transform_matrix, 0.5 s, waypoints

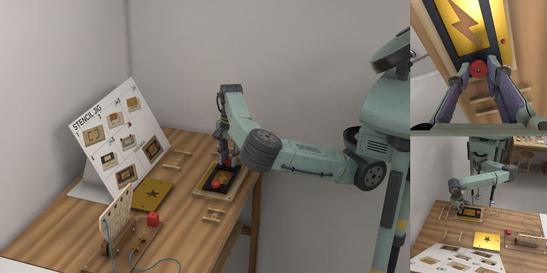R 676 -8 54, 0 0 -100, 99 -12 0, 28. Base. Camera -104 1495 1048, 44 -76 -47, -86 -51 1
matrix: 0.122 0.993 -0.001 0.676 0.993 -0.122 0.002 -0.008 0.002 -0.001 -1.000 0.054; gripper: 0.028
base: 0.000 0.000 0.000

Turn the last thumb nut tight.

matrix: 0.936 0.352 0.001 0.676 0.352 -0.936 0.001 -0.008 0.001 -0.001 -1.000 0.054; gripper: 0.021
